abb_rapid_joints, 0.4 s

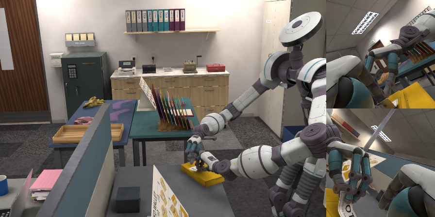R joints 43 36 -49 100 70 -16 -27, 703 12 891, 40 50 -77, 48 60 64, 16, tips 22 32 154, 23 84 155, 9 54 92. L joints 77 52 -98 91 13 29 50, 664 90 875, 22 -63 -74, -27 69 -67, 0, tips 21 -49 152, 29 -65 154, 6 -65 154. Torso joints 531. Base. Camera 1187 1667 1714, -19 -94 -28, -98 20 -3
T_ROB_R: MoveAbsJ [43.0,36.3,-49.1,99.5,70.2,-16.5,-26.8], vmax, fine, tool0;
T_ROB_R: g_MoveTo 15.9;
T_ROB_R: Set_thumb [21.7,32.5,153.8];
T_ROB_R: Set_index [22.8,83.5,155.0];
T_ROB_R: Set_middle [8.9,54.1,92.5];
T_ROB_L: MoveAbsJ [76.8,52.1,-97.8,91.5,13.2,28.6,49.5], vmax, fine, tool0;
T_ROB_L: g_MoveTo 0.0;
T_ROB_L: Set_thumb [20.8,-48.8,152.3];
T_ROB_L: Set_index [29.2,-65.1,154.4];
T_ROB_L: Set_middle [6.0,-65.3,154.1];
Set_torso [531.3];
Set_base [0.0,0.0,0.0];

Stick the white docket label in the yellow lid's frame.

T_ROB_R: MoveAbsJ [42.6,35.0,-50.2,97.9,69.9,-15.1,-28.0], vmax, fine, tool0;
T_ROB_R: Set_thumb [21.4,32.0,153.6];
T_ROB_R: Set_index [22.7,83.7,155.1];
T_ROB_R: Set_middle [8.9,54.0,92.5];
T_ROB_L: Set_thumb [21.0,-57.0,149.6];
T_ROB_L: Set_index [29.0,-58.8,152.1];
T_ROB_L: Set_middle [6.3,-61.3,152.3];
Set_base [0.1,0.0,0.0];
